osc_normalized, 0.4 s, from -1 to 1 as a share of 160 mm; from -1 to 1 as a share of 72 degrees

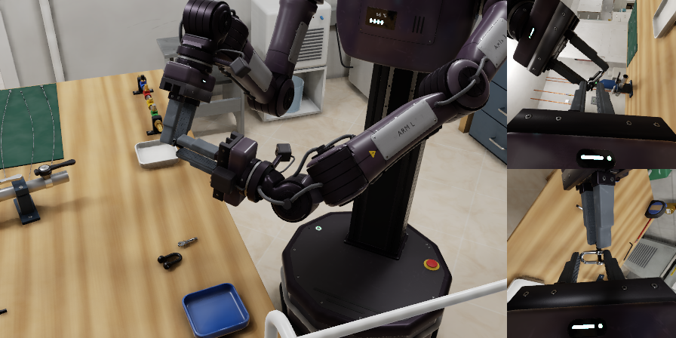R 605 -255 159, 55 -3 -83, 83 6 55, 39. L 620 -222 156, -3 -99 14, 1 -14 -99, 16. Camera 1267 219 665, -73 -36 -58, -44 90 1

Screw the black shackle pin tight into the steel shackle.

[0.000, 0.000, 0.000, 0.000, 0.000, 0.000, 0.99, 0.001, 0.003, 0.002, 0.001, 0.009, 0.000, 1.00]
